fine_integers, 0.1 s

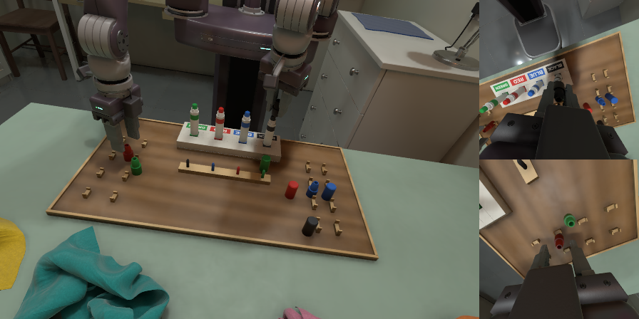R 483 -218 68, -1 0 -100, 97 -24 -1, 43. L 376 113 154, -23 6 -97, 47 88 -6, 22. Base. Camera 941 51 465, -75 -1 -66, -12 99 12
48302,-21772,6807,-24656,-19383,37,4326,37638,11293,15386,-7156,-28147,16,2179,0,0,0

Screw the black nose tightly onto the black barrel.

48312,-21761,4702,-24656,-19386,17,4326,37586,10995,14309,-7144,-28146,43,0,-11,19,2
